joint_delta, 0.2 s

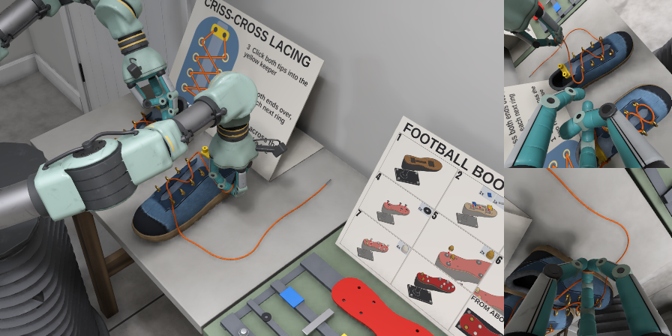R joints 106 0 -109 47 -100 106 -36, 618 -14 103, 0 0 -100, -69 -72 0, 0, tips 0 -9 147, 5 4 145, -7 3 146. L joints 107 54 -89 118 -99 74 -108, 487 145 171, 30 -50 -81, -88 -47 -3, 21, tips 0 -28 101, 12 -7 147, -12 -7 146. Torso joints 204. Base. Camera 543 -878 1000, 9 71 -70, 99 -13 0

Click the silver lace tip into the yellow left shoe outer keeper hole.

R471509500516493466503500t500503499i498498499m504499498 L495461496440503505474499t500500501i500500500m500500500 B500500500
